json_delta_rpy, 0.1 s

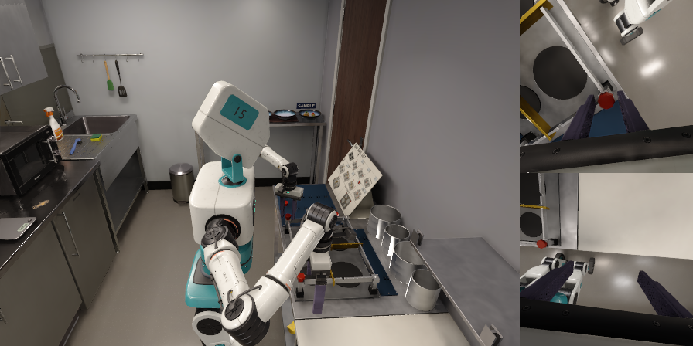R 330 -330 310, 0 0 -100, 0 -100 0, 128. L 300 308 109, 0 0 -100, -93 38 0, 45. Base. Camera 188 -986 1046, -2 88 -47, 100 2 -1

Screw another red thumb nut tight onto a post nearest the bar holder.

{}
